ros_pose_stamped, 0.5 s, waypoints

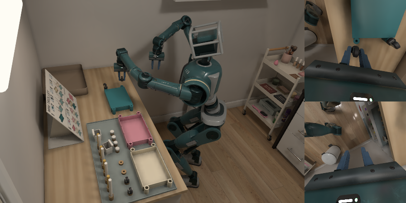R 371 -127 149, 1 0 -100, 95 30 1, 36. L 582 31 97, 0 -1 -100, 93 37 0, 25. Base. Camera 61 1423 1049, 16 -77 -61, -97 -25 7
right_pose: {position: {x: 0.3715, y: -0.1267, z: 0.1487}, orientation: {x: 0.592, y: 0.806, z: 0.005, w: 0.006}}
right_gripper: {position: 0.0358}
left_pose: {position: {x: 0.5820, y: 0.0308, z: 0.0973}, orientation: {x: 0.563, y: 0.827, z: -0.004, w: 0.006}}
left_gripper: {position: 0.0245}
base: {forward: 0.0000, left: 0.0000, turn_left: 0.000}

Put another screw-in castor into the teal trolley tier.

right_pose: {position: {x: 0.3710, y: -0.1267, z: 0.1484}, orientation: {x: 0.592, y: 0.806, z: 0.005, w: 0.001}}
left_pose: {position: {x: 0.5819, y: 0.0331, z: 0.0833}, orientation: {x: 0.565, y: 0.825, z: -0.001, w: 0.007}}
left_gripper: {position: 0.0000}
base: {forward: 0.0001, left: 0.0001, turn_left: 0.000}
